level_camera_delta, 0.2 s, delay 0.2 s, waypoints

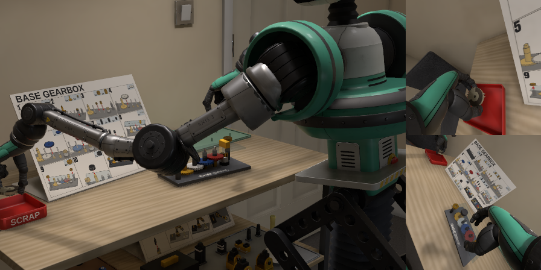R 56 389 1534, 0 100 -1, -96 0 29, 46, tips 15 16 124, 24 77 125, 6 77 125, -10 40 66, -21 39 60. L -472 508 1289, 0 100 -1, 98 0 -20, 43, tips 15 -17 124, 24 -76 126, 6 -76 125, -10 -42 56, -22 -42 51. Base. Camera 580, 0 28 96, 100 0 0

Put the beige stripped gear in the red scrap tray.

R500500500500500500501t500500500m500500500r500500499l500500500 L504507498500501500486t501483497i499509499m500508498r500500500l500500500 B501500500
